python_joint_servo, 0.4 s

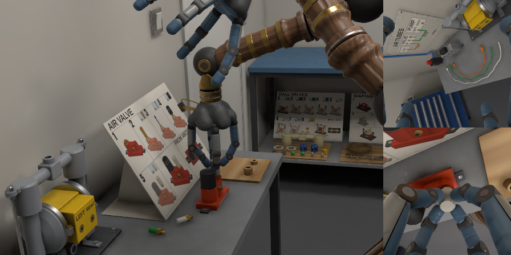R joints -77 84 110 90 -84 -70 158, 602 127 104, 0 -1 -100, -99 -13 0, 22, tips 0 -21 179, 21 0 179, 0 21 179, -21 0 178. L joints 72 62 -57 138 38 -108 109, 647 461 506, 74 28 -61, 2 -92 -40, 195, tips 0 110 179, 110 0 179, 0 -110 179, -110 0 179. Torso joints 377. Camera 549 1585 705, 7 -94 -32, -100 -5 -7
right.servo_j([-1.352, 1.463, 1.917, 1.569, -1.459, -1.227, 2.760])
right.gripper.move(0.022)
right.move_thumb(0.000, -0.021, 0.179)
right.move_index(0.021, 0.000, 0.179)
right.move_middle(0.000, 0.021, 0.179)
right.move_ring(-0.021, 0.000, 0.178)
left.servo_j([1.252, 1.079, -0.994, 2.402, 0.663, -1.881, 1.904])
left.gripper.move(0.195)
left.move_thumb(0.000, 0.110, 0.179)
left.move_index(0.110, 0.000, 0.179)
left.move_middle(0.000, -0.110, 0.179)
left.move_ring(-0.110, 0.000, 0.179)
torso.move(0.377)

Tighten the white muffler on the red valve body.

right.servo_j([-1.353, 1.465, 1.912, 1.573, -1.459, -1.233, 2.493])
right.gripper.move(0.027)
right.move_thumb(0.000, -0.024, 0.178)
right.move_index(0.024, 0.000, 0.178)
right.move_middle(0.000, 0.024, 0.178)
right.move_ring(-0.024, 0.000, 0.178)
left.servo_j([1.249, 1.084, -0.988, 2.400, 0.669, -1.884, 1.906])
torso.move(0.374)
